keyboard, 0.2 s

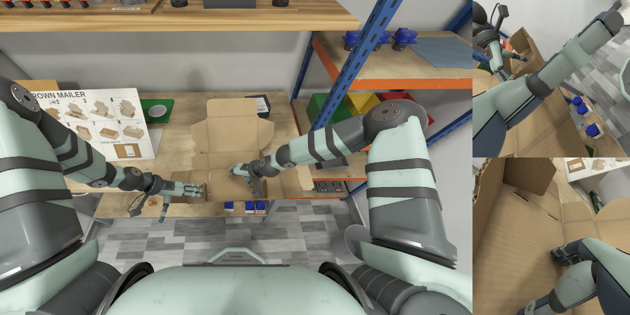R 20 629 311, 1 100 0, -86 1 51, 81, tips 13 -9 104, 18 88 105, 4 87 106, -10 89 102. L -209 607 222, -2 100 0, -98 -2 -18, 81, tips 103 -1 27, 22 -121 81, 5 -127 87, -17 -123 81. Base. Head 0 56. Camera 1544, 0 83 56, 100 0 0

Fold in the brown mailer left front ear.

R> middle -1 1 0 L> d20 r2 w14 e7 j2 middle -1 -1 0 ring 2 1 2
